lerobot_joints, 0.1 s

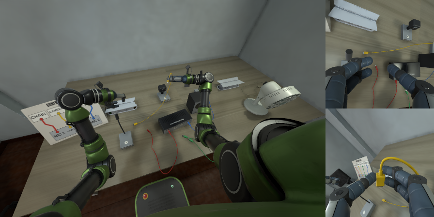R joints 25 33 84 111 -105 65, 674 -239 1125, 57 80 -20, 62 -58 -53, 9, tips 0 -13 144, 12 11 146, -12 14 146. L joints 0 27 128 58 -104 130, 567 94 1112, 44 -28 -85, 5 -94 33, 26, tips 0 22 146, 12 -21 146, -12 -21 147. Torso joints 562. Base. Camera 108 -23 1562, 60 -18 -78, -28 -96 0
{"right_j1.pos": 24.9, "right_j2.pos": 33.4, "right_j3.pos": 83.7, "right_j4.pos": 110.7, "right_j5.pos": -104.7, "right_j6.pos": 65.0, "right_grip.pos": 7, "right_thumb_x.pos": 0.0, "right_thumb_y.pos": -13.2, "right_thumb_z.pos": 144.4, "right_index_x.pos": 11.5, "right_index_y.pos": 11.3, "right_index_z.pos": 146.1, "right_middle_x.pos": -11.5, "right_middle_y.pos": 14.3, "right_middle_z.pos": 146.0, "left_j1.pos": 0.4, "left_j2.pos": 26.8, "left_j3.pos": 128.3, "left_j4.pos": 57.9, "left_j5.pos": -104.2, "left_j6.pos": 130.3, "left_grip.pos": 21, "left_thumb_x.pos": 0.0, "left_thumb_y.pos": 22.3, "left_thumb_z.pos": 145.7, "left_index_x.pos": 11.5, "left_index_y.pos": -20.9, "left_index_z.pos": 146.4, "left_middle_x.pos": -11.5, "left_middle_y.pos": -21.0, "left_middle_z.pos": 146.6, "t1.pos": 561.6, "forward.pos": 0.0, "left.pos": 0.0, "turn_left.pos": 0.0}

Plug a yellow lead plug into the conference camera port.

{"right_j1.pos": 29.2, "right_j2.pos": 32.5, "right_j3.pos": 84.1, "right_j4.pos": 107.6, "right_j5.pos": -103.7, "right_j6.pos": 56.5, "right_grip.pos": 0, "right_thumb_x.pos": 0.0, "right_thumb_y.pos": -3.6, "right_thumb_z.pos": 140.4, "right_index_x.pos": 11.5, "right_index_y.pos": 5.4, "right_index_z.pos": 143.2, "right_middle_x.pos": -11.5, "right_middle_y.pos": 6.5, "right_middle_z.pos": 143.2, "left_j1.pos": 0.4, "left_j2.pos": 26.8, "left_j3.pos": 128.3, "left_j4.pos": 57.9, "left_j5.pos": -104.2, "left_j6.pos": 130.3, "left_grip.pos": 21, "left_thumb_x.pos": 0.0, "left_thumb_y.pos": 22.7, "left_thumb_z.pos": 145.8, "left_index_x.pos": 11.5, "left_index_y.pos": -20.5, "left_index_z.pos": 146.5, "left_middle_x.pos": -11.5, "left_middle_y.pos": -20.8, "left_middle_z.pos": 146.5, "t1.pos": 561.6, "forward.pos": 0.0, "left.pos": 0.1, "turn_left.pos": 0.0}
